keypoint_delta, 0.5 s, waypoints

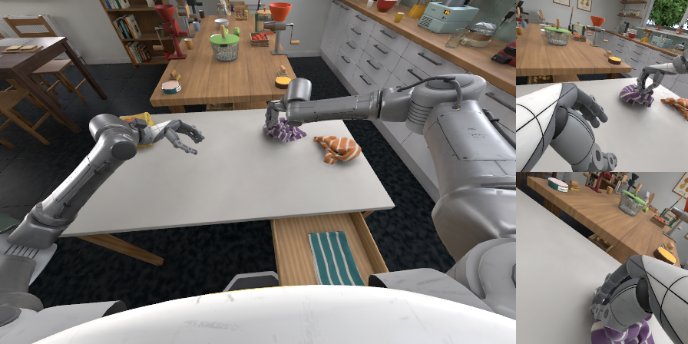R 57 496 637, -15 99 -4, -29 -1 96, 0, tips 18 47 132, 24 60 135, 6 60 134, -11 57 132. L -218 430 448, 70 71 -6, -8 0 -100, 49, tips 13 -18 134, 25 -83 136, 6 -84 135, -11 -84 131. Base. Camera 1417, 0 80 60, 100 0 0

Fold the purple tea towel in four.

R506425483457487482455487491t501512495i499491496m500497499r500500500 L500500500t500500500i500500500m500500500r500500500 B500500500
